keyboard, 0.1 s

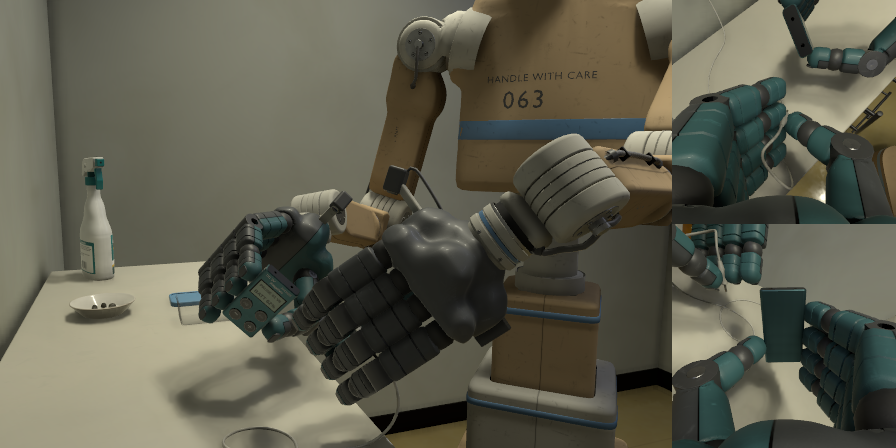R -95 187 654, -26 28 -92, -74 -67 0, 40, tips 0 -35 180, 43 31 184, 14 31 184, -14 31 184, -43 31 184. L 4 205 562, -75 62 22, 39 15 91, 0, tips 0 14 180, 43 -8 184, 14 -8 184, -14 -8 184, -43 -8 184. Camera 302, 0 14 99, 100 0 0

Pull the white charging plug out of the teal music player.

R> a1 r1 k1 e1 x15 L> a1 f3 k3 e2
